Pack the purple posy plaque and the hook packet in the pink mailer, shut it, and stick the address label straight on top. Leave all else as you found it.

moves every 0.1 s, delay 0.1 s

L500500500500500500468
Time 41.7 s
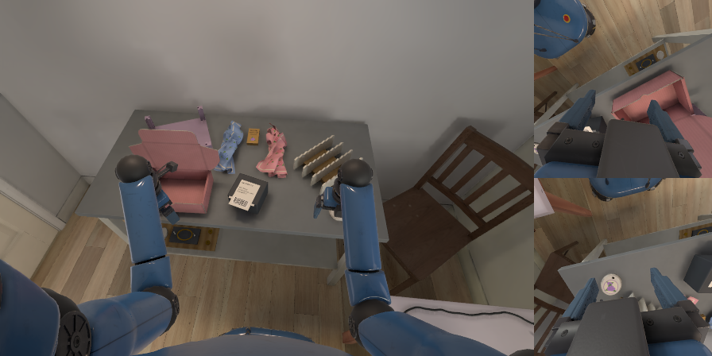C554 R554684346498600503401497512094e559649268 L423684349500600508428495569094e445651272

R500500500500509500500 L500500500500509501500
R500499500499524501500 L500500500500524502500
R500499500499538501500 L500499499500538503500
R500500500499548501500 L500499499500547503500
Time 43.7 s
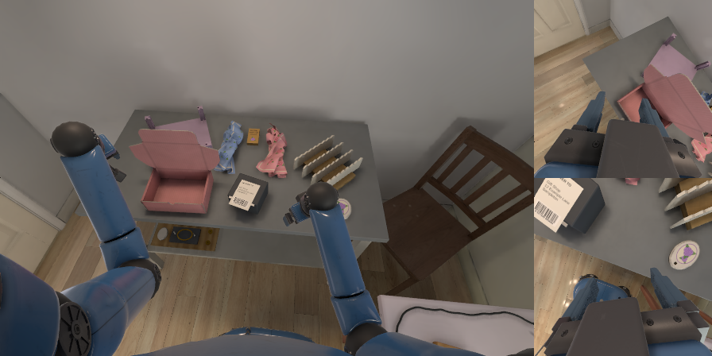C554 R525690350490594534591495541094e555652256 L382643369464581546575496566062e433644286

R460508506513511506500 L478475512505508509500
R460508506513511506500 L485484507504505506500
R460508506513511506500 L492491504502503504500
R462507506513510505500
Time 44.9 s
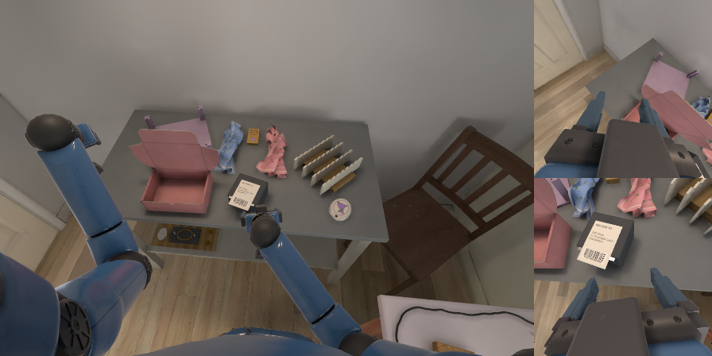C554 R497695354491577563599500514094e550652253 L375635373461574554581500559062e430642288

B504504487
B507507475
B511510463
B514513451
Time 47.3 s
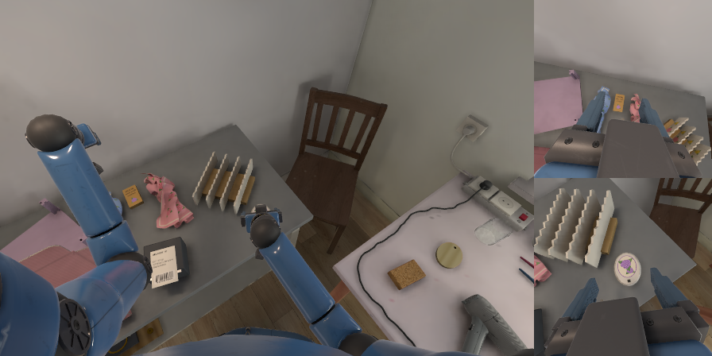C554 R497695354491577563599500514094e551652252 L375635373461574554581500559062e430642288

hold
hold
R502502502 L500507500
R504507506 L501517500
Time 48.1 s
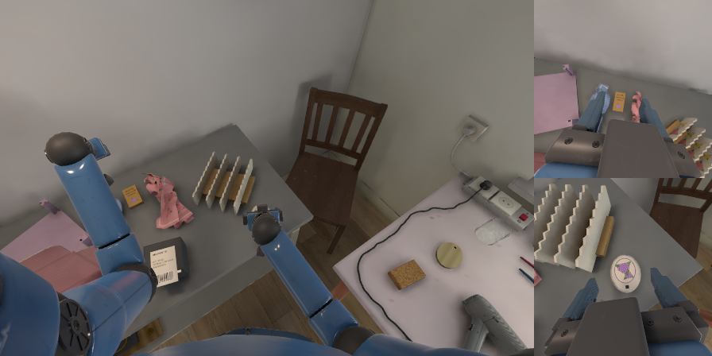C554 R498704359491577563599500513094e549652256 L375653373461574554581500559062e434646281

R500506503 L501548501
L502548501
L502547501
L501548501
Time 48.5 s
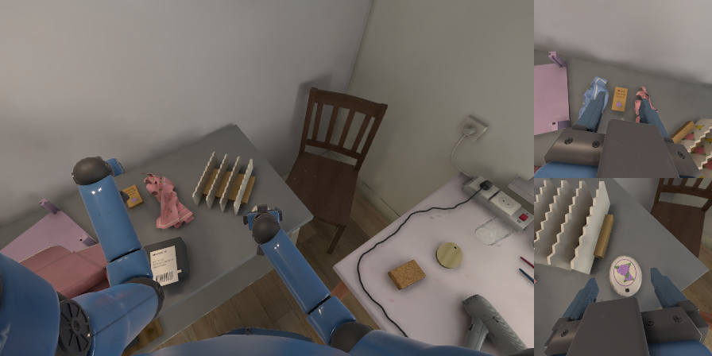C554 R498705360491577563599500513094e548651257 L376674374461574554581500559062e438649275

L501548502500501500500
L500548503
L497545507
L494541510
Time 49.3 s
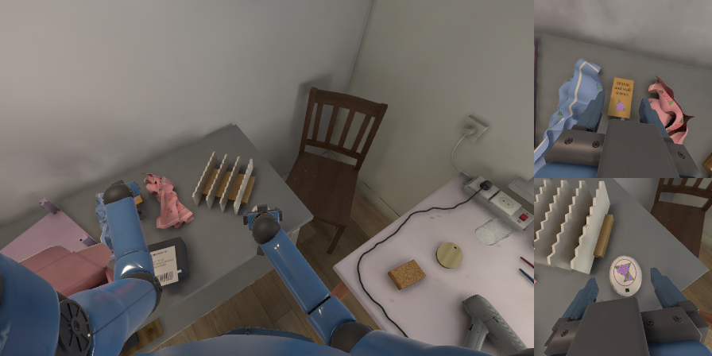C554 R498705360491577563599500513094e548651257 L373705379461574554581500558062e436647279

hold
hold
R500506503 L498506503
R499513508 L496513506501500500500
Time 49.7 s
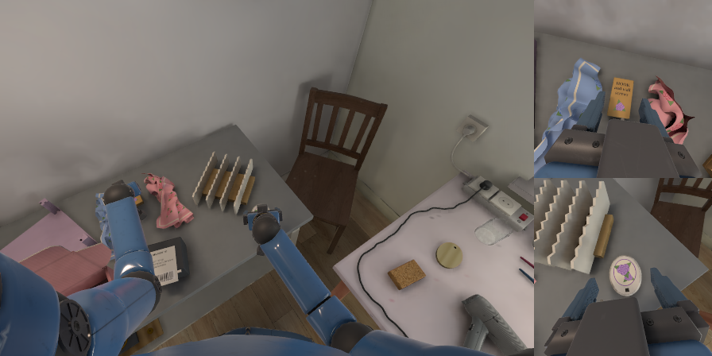C554 R498707361491577563599500513094e548651258 L373707380461574555581500558062e435647280

R499521512 L493521509
R499525514500501500500 L492525512
R499523512 L493522511
R499517510500500500497 L495517507500500500497
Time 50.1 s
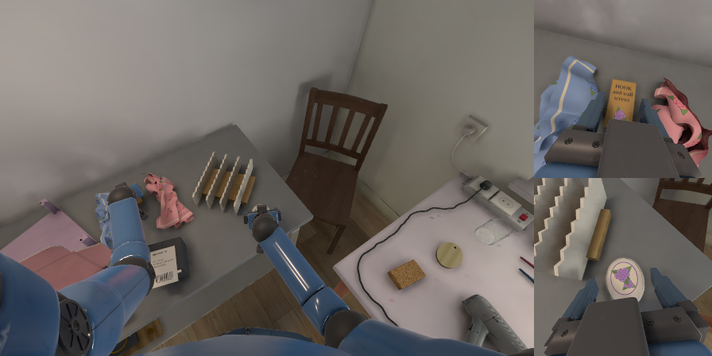C554 R497717366492577563599500512094e544649264 L370717385461574555581500558062e430642288

R500511506 L497510504500500500496
R500506502 L498505502
R500502500
R500500500500500500497 L500500500500500500497
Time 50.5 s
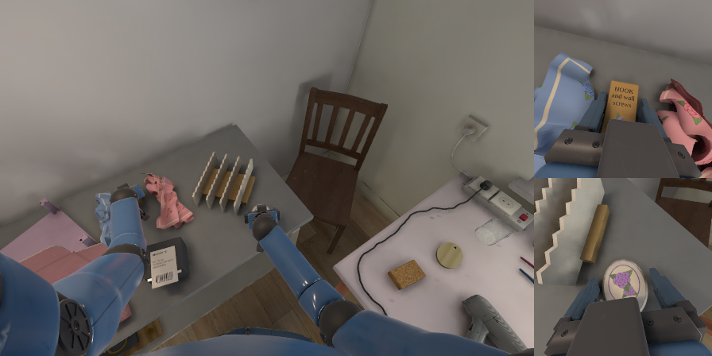C554 R497720368492577564599500513091e543648267 L369719386461574555581500558058e428640292

hold
R500500500500500500497 L500500500500500500497
hold
R500499500500500500497 L500500500500500500497
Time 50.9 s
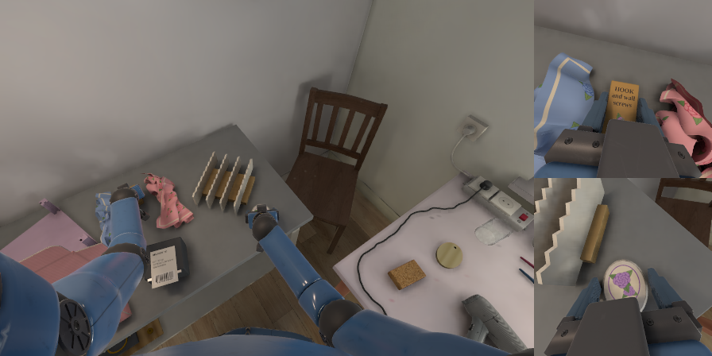C554 R497720368492577564599500513085e543648267 L369719386461574555581500558052e428640292

hold
R500500499500500500497
hold
hold
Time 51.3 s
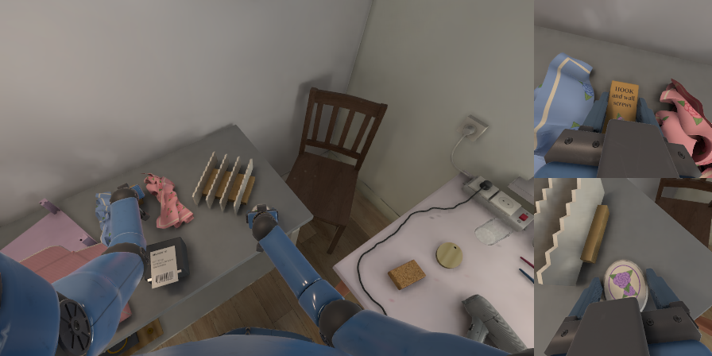C554 R497720368492577564599500513080e543648267 L369719386461574555581500558051e428639292

R500500500
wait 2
R500493499 L501493499
R500484497 L502483497
R500470495 L503470495
R501459492 L504460493
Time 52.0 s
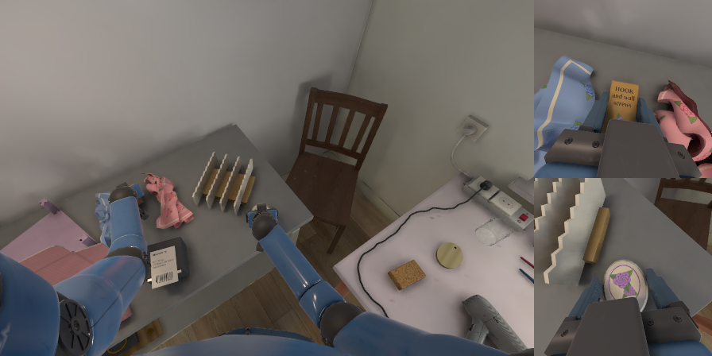C554 R497713366492577563599500513080e545649263 L370712384461574555581500558051e431643286

R502456489 L506455490
R502458487 L508458489
R501468489 L506468491
R501481493 L504480495
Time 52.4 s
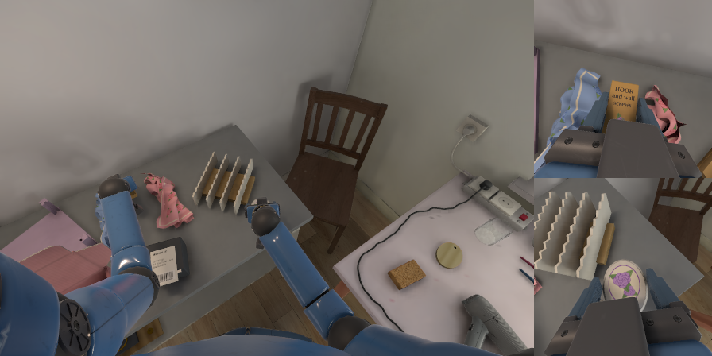C554 R498695362492577563599500513080e547651258 L372695381461574555582500558051e435647280

R500491498 L502491498
hold
hold
hold
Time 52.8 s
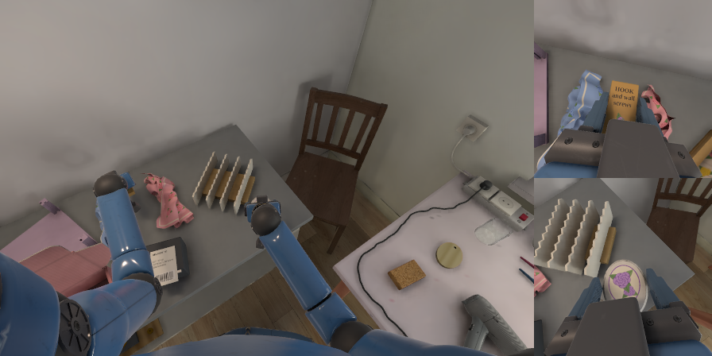C554 R498693361492577563599500513080e548651257 L373693380461574555581500558051e436648278

R505500500 L508499500500501500500
R512500500500501500500 L518499501500502500500
R523501502 L532500502499504500500
R533501503500502500500 L543499503499505500500
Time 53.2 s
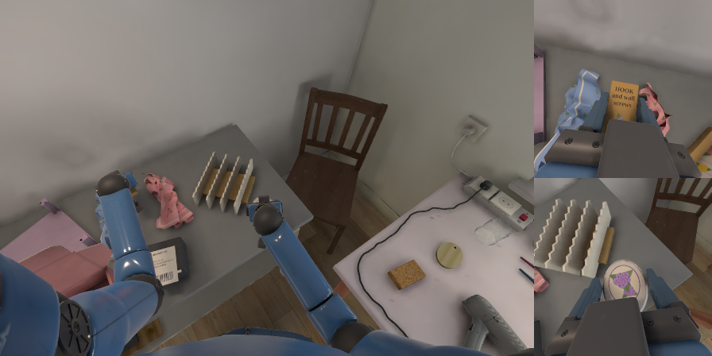C554 R502693361492577563599500512080e550652256 L379693380462574556583500556051e439649277

R537502503 L550499504499505500500
R535502503500502500500 L551499504500506500500
R526501502 L551499503500506499500
R515500501 L550499501499506499500
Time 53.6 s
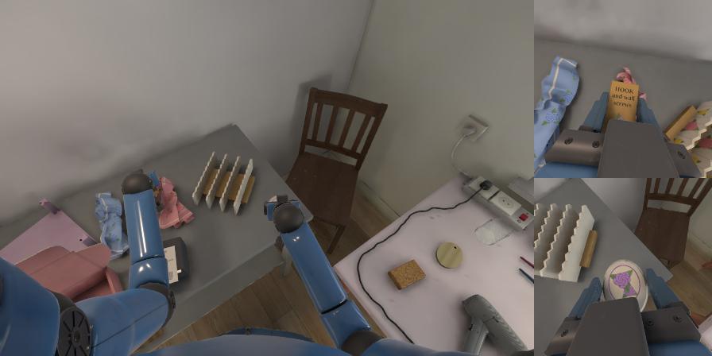C554 R516694363494577563600500509080e554653253 L400692382467575558587501549051e445651272

R507500500501501499500 L550498499499506500500
L550498496500506500500
L550498494500506499500
L550497492500506500500
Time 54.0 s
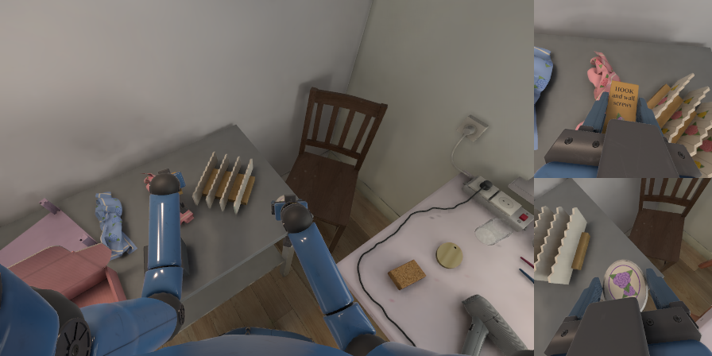C554 R519694363495577564600499508080e555653252 L422692382472575560591501541051e450652267

L550497489500506500500
L549496487500506500500
L547496485500506500500
L547496483500507500500
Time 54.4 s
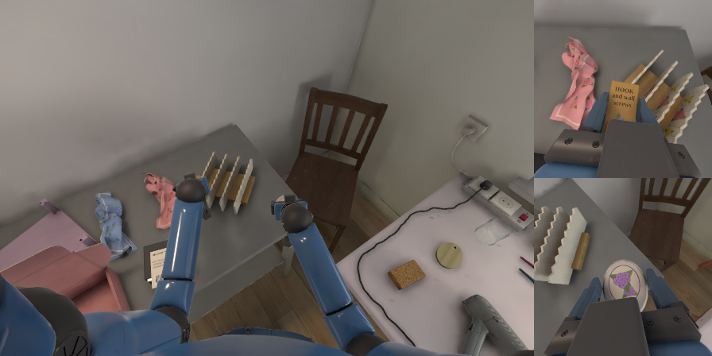C554 R519694363495577564600499508080e554653252 L447690376478575562595501532051e453653260

L546495480500507499500
L545494477500506499500
L543493475501506500500
L542493473501506500500
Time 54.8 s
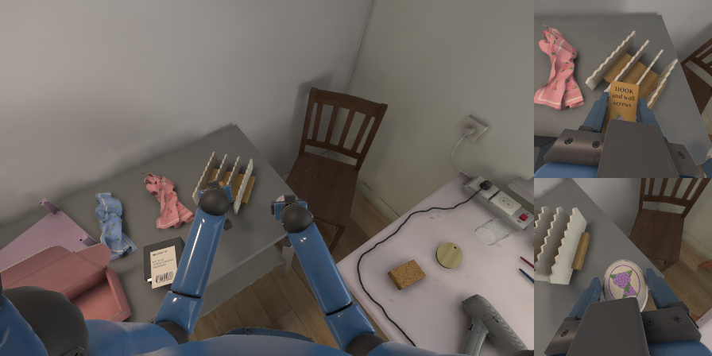C554 R519694363495577564600499508080e554653252 L465688368484575564597501524051e453654253

L540493473501506500500
L537493474501506499500
L528495479500504499500
L518496487500503500500
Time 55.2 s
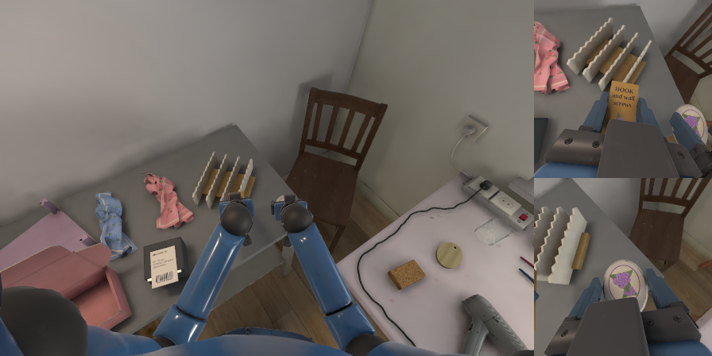C554 R519694363495577564600499508080e554653252 L483684356490574566599500515051e451654248

L509499494
hold
hold
hold
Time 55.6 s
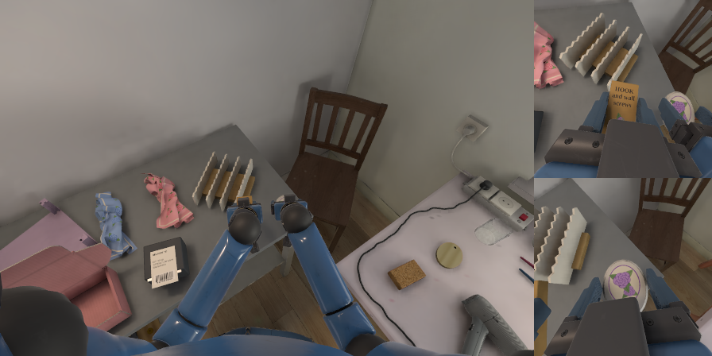C554 R519694363495577564600499508080e554653252 L485684354491574567599500514051e451654247

L500499500
B498502502
B496506506
B492511510
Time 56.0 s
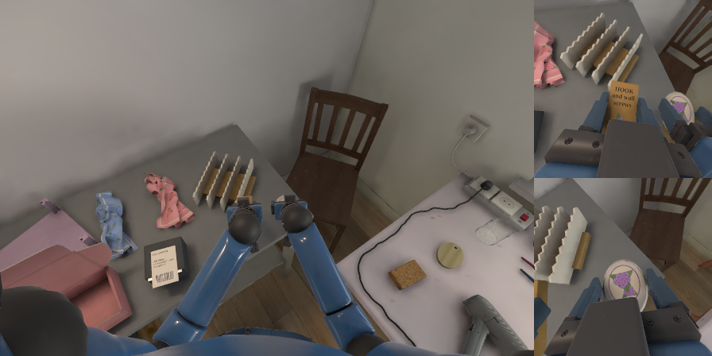C554 R519695363495577564600500508080e554653252 L485684354490574566599501514051e450654247

R498499499500500500500 L498499499 B489516513
B485520517
B483524521
B480527524
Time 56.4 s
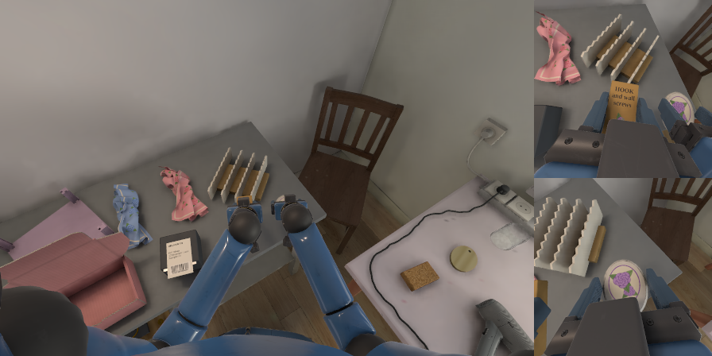C554 R519695363495577564600500508080e554653252 L485684355491574566599500514051e451654247

B478530527
B476533529
B474536532
B472538534
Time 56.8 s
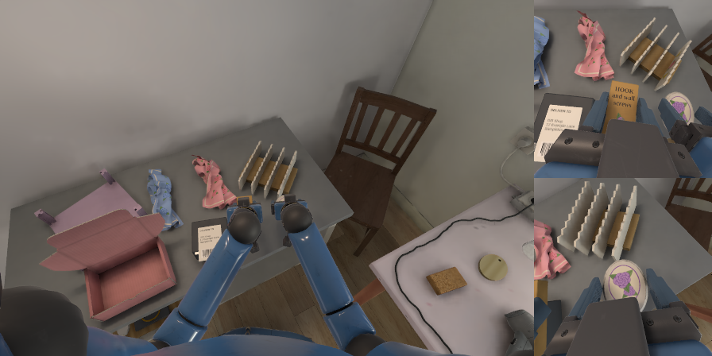C554 R519695363495577564600500508080e554653252 L485684354490574566599500514051e450654247

B470539535
B469540536
B469541537
B469542538
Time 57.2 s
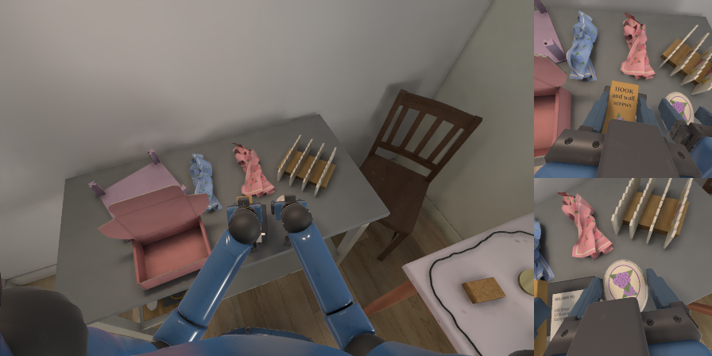C554 R519694363495577564600500508080e555653252 L485684355491574567599500514051e451654247

B469541537
B469540536
B470540536
B471539535
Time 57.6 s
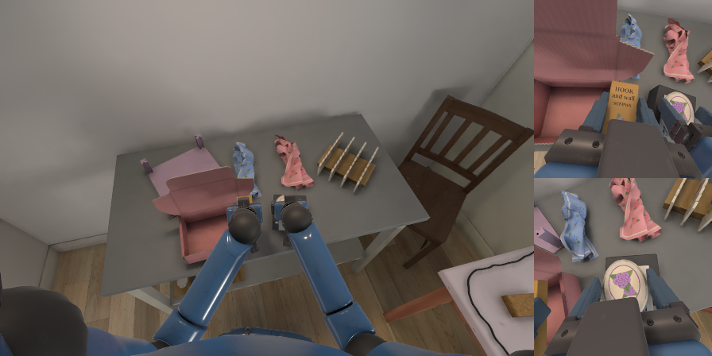C554 R519694363495577564600500508080e555653252 L485684355491574566599500514051e451654247

B473536532
B475533530
B478530527
B480527524
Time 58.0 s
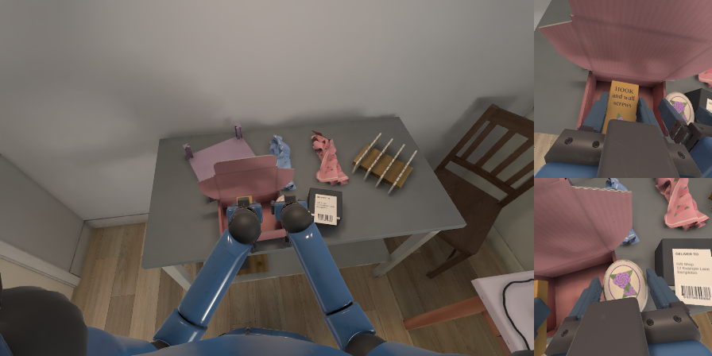C554 R520694363495577564600499508080e555653253 L485684355491574567599500514051e452654248

B483524522
B485521519
B488517514
B491512510
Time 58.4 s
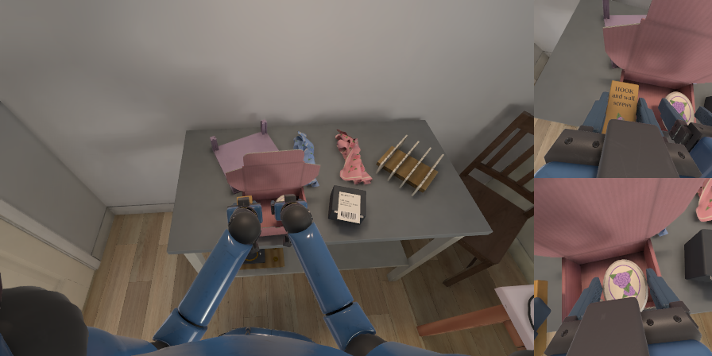C554 R520694363495577564600500508080e555653253 L485684355491574567599500514051e452654247

B495507507
R502500501
hold
hold
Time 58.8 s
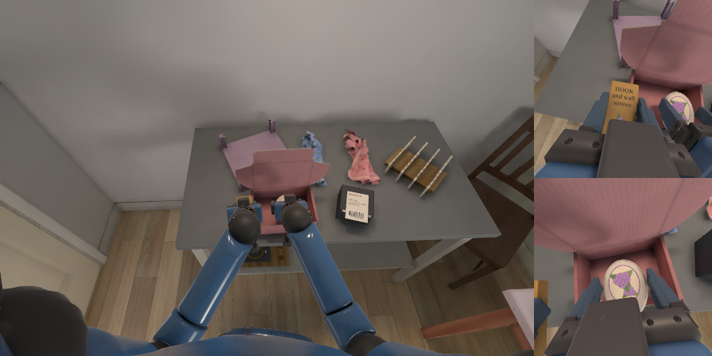C554 R519694363495577564600500508080e555653253 L485684355491574567599500514051e451654247

hold
hold
hold
R505500505 L499501501
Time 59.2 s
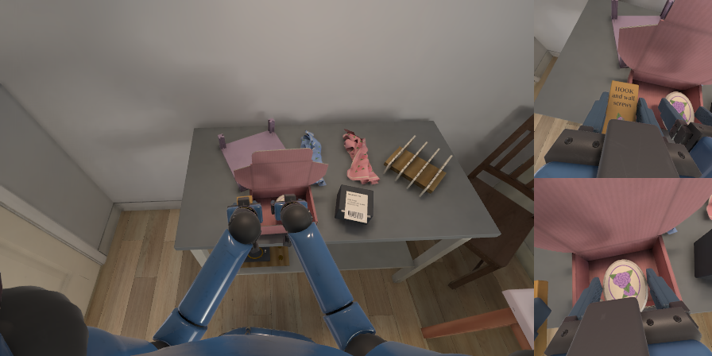C554 R520694364495577564600500508080e555653253 L485684355491574567599500514051e451654248

R511502513 L500503505
R516511521500499500500 L500506510
R518522525 L500510513
R512535519500499500500 L499513517
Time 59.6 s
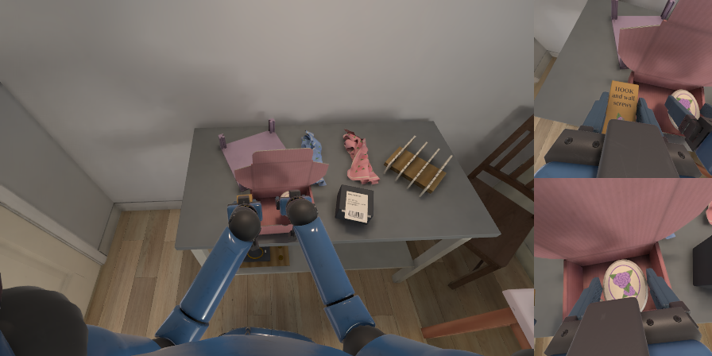C554 R526701373494577564600500509080e554652258 L485688359491574567599500514051e452654250

R504543510 L498514520500499499500
R500539504 L498513517
R499529502 L498510514
R499518501 L499507509
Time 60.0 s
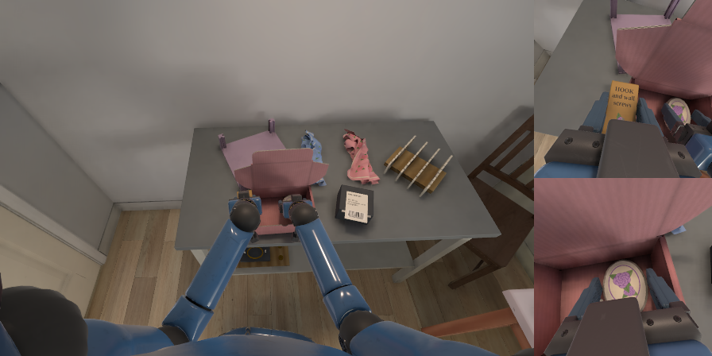C554 R526717375494577564600500510080e553650263 L484693367491574566599500515051e455654255

R500509500500500500507 L500503506
R500503500 L500501502
hold
hold
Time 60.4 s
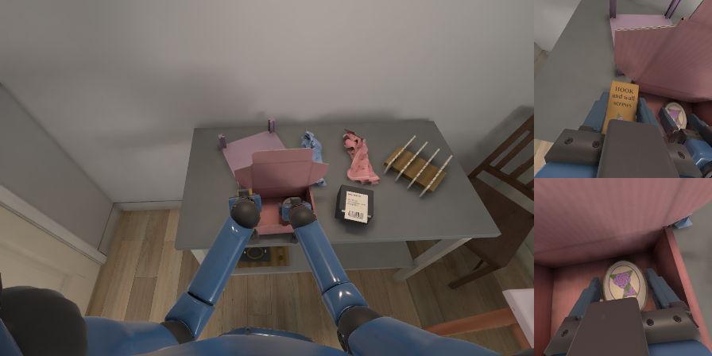C554 R526718375494577564600500510087e552650264 L484694368491574566599500514051e455653256

R500499499
R500495498
R501488497
R501475493
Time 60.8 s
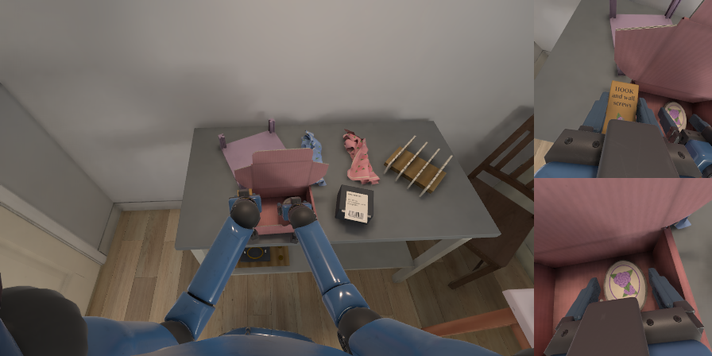C554 R526716374494577564600500510087e553651263 L484694368491574566599500514051e456653256

R501464489500499500497 L501500500
R504459488500496499496 L505500500
R509460491500492498500 L510499500
R513470496500487496500 L520500501
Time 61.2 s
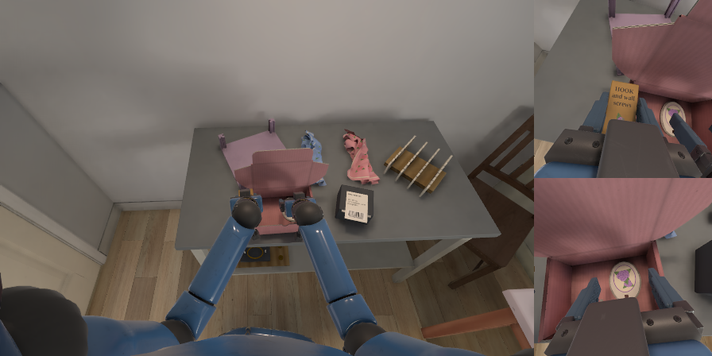C554 R529698370490577563598498519083e556652256 L487694368490574566599500515051e456653258

R516481501500483495497 L530502503
R517487504500482496500 L537508504
R517489504500482496497 L539515505
R516489504500482495500 L525530506
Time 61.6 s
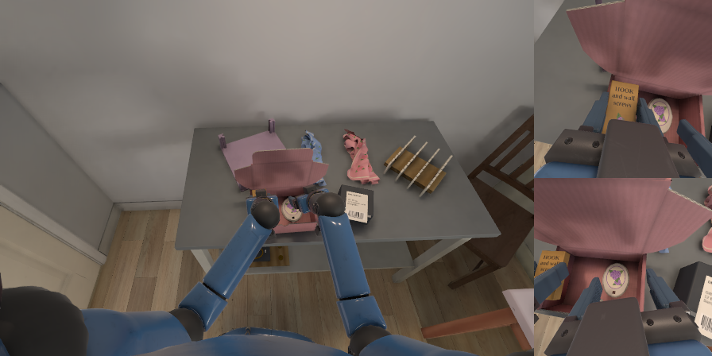C554 R535692371480578560591492542077e558652257 L501698370490574566599500515051e462652264

R516488503501483495497 L509543506
R516489502501483495500 L500543505
R516489503500482495497 L498534504
R516489503500482495500 L498522502
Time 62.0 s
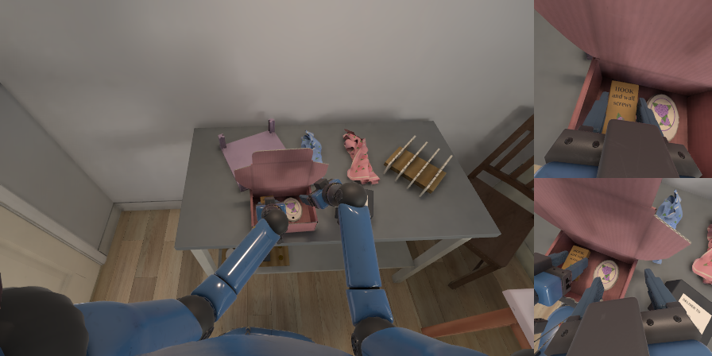C554 R544687373469579552573485567071e560651262 L503716373490574566599500515051e466651269

R517490503500483495497 L499512500500500500507
R517489502500483495500 L500504500
R517488502500482495497
R517489502500482495500
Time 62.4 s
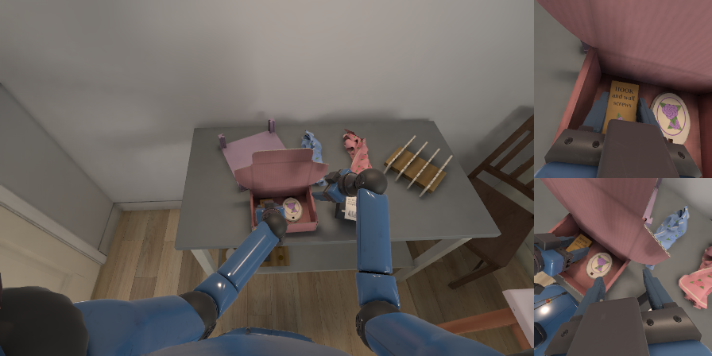C554 R550683374463581545554480582065e563649269 L503718373490574567599500515058e466650270

R517489503500483495497
R517490502500483495500
R516490502500483495497
R512492502500487496500
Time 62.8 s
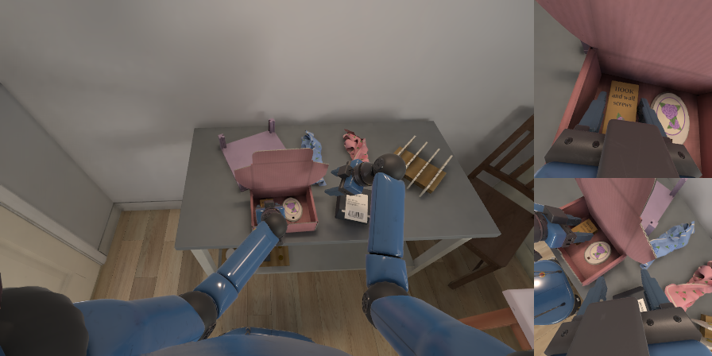C554 R557678375458584534529477593059e567645278 L503718373490574567599500515058e466650270

R508495501500492498497
R504498500
R501498500500499500497
hold
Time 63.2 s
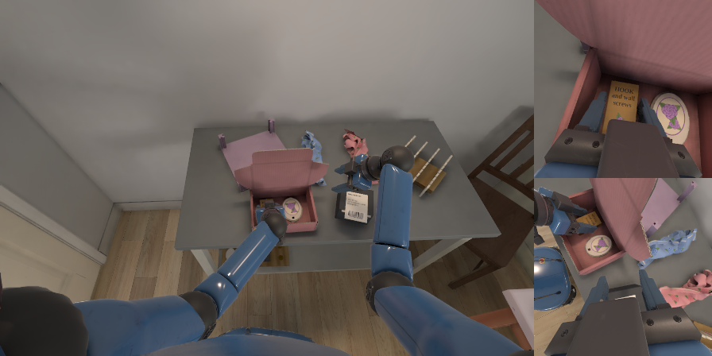C554 R560677375457585531521476595053e568644281 L503718373490574567599500515058e466650270

R500500500500500500497
hold
R500500500500500500497
hold
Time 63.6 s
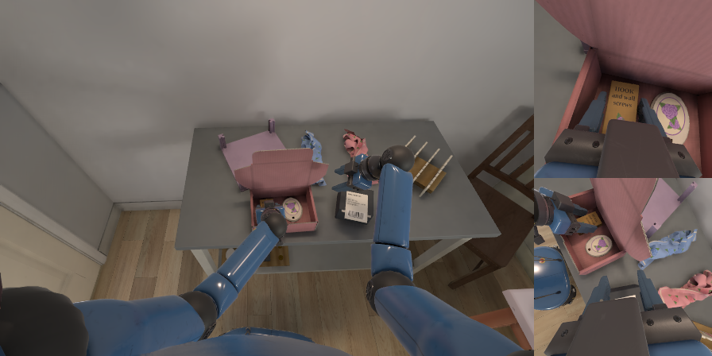C554 R560677375457585531521476595047e568644281 L503718373490574567599500515058e466650270

R499499499500500500497 L501499500
hold
R500500500500500500497
hold
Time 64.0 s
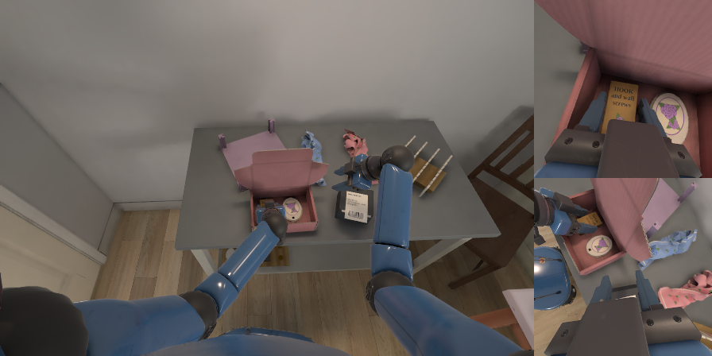C554 R560677375457585531521476595041e568644281 L503718373490574567599500515058e466650270

R500500500500501500497
hold
R500499500500500500497
R500499500
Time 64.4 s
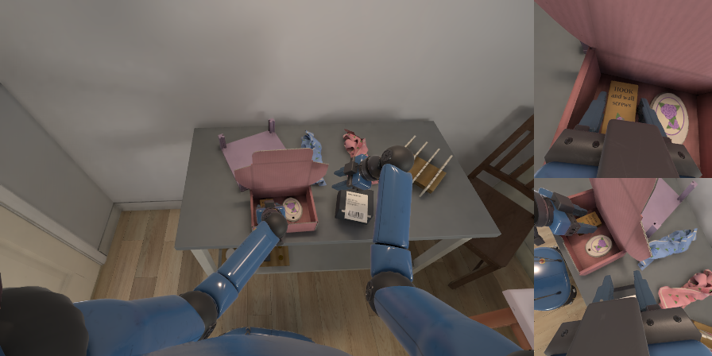C554 R560677375457585531522476595035e568644280 L503718373490574567599500515058e466650270

R500500500500500500495
R500500500 L500496499
R500499501500499499500 L500490498
R500499503499498499500 L500477494
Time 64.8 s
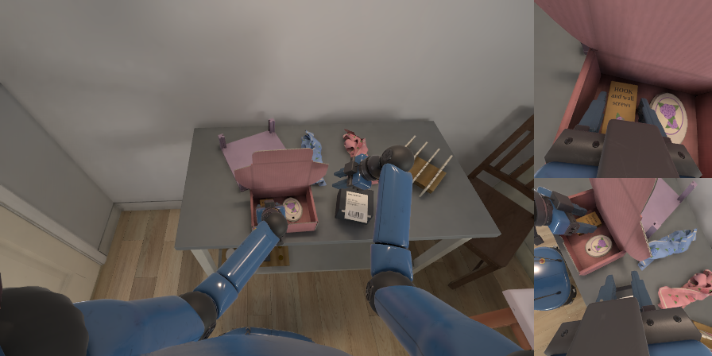C554 R560677376458585531521476595030e568644281 L503715372490574567599500515058e466651269

R500499504498497499500 L500465490500500500472
R500498505497497499500 L498460488499504501500
R500498507496496499500 L494460489499508502500
R501498509496495498500 L489468493499512504500
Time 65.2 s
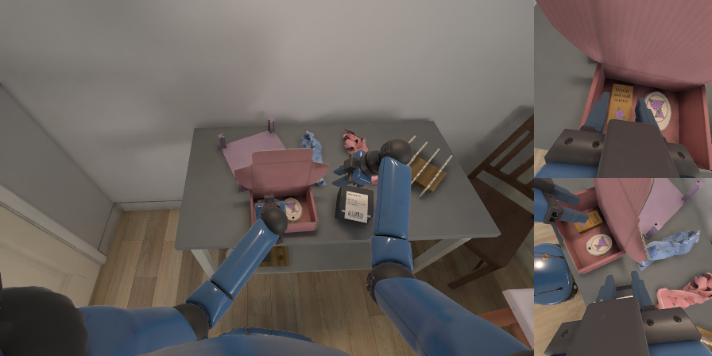C554 R560676378457587525516480597030e569641287 L502699368494575566600501509034e461652263

R501497511496495498500 L486480498499516505500
R501497511495494498500 L485487501499518505500
R500498511495494498500 L485489501499518505500
R500498511496494498500 L485489501499518505500
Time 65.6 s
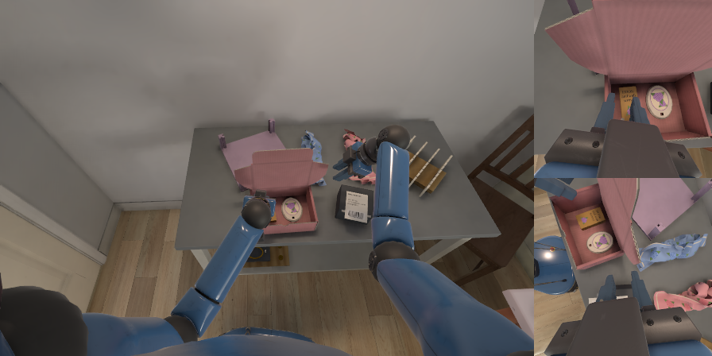C554 R560675383458590514506488599030e570634296 L495692367507576565597509479030e457653258

R501497510496495498500 L485490501499518505500
R502497510495495498500 L485490501499518505500
R501497510495494498500 L485489500499518505500
R501497510496494498500 L485489500499517505500
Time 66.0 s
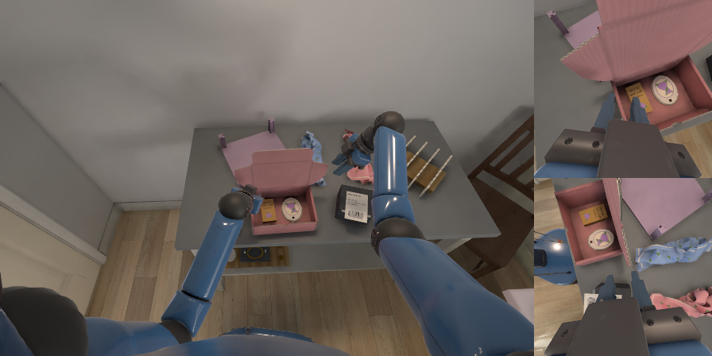C554 R560674388460592504497495600030e571625306 L489687367518578560587515454030e455653257

R501497509496495498500 L484490500499517505500
R501497507497496498500 L484490501499518505500
R500498506498497499500 L485490501499518505500
R500499504499498499500 L485490501499518505500
